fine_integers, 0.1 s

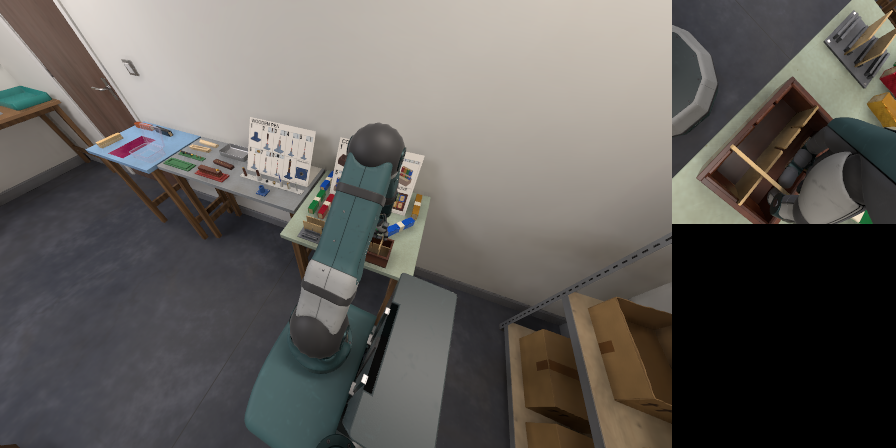R 33 -468 120, -60 -9 -79, 80 -2 -60, 0, tips 16 47 120, 19 59 109, 6 43 74. Base. Head -64 50. Camera -26 104 855, 28 -58 -77, -90 -44 0
3257,-46757,11956,-18673,-18938,7211,0,1605,4692,12011,1865,5862,10883,647,4341,7438,0,0,0,-11172,8744

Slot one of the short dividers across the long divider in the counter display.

3248,-46770,11534,-18652,-18915,7240,0,1739,5516,11617,1897,5592,10829,647,4341,7448,-1,-1,1,-11168,8744
